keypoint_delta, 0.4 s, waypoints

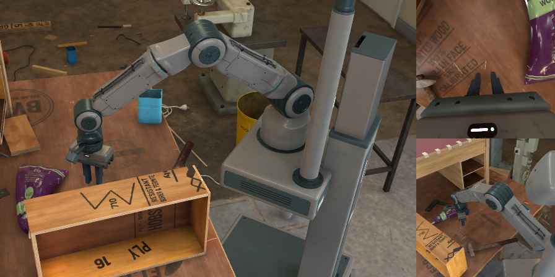R -262 1077 1231, 1 100 0, -95 1 30, 22. Camera 1137, 3 59 80, 100 -6 0

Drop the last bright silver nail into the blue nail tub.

R499506492497500499498500500
